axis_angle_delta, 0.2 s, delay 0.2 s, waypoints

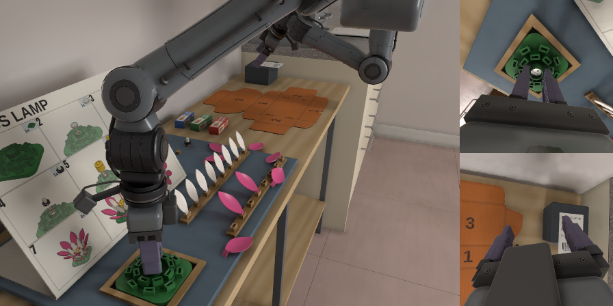R 493 -309 133, 60 -11 -79, 27 -90 33, 94. L 196 742 55, 0 0 -100, 57 -82 0, 26. Base. Camera -158 1121 512, 43 -78 -46, -88 -48 0

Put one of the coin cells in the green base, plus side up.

right position: 0.0 0.0 0.0
left position: 0.2 -0.4 1.2; rotation: 0.79 0.37 -0.50 0.2; gripper: 2.6
base: 0.0 0.0 0.0
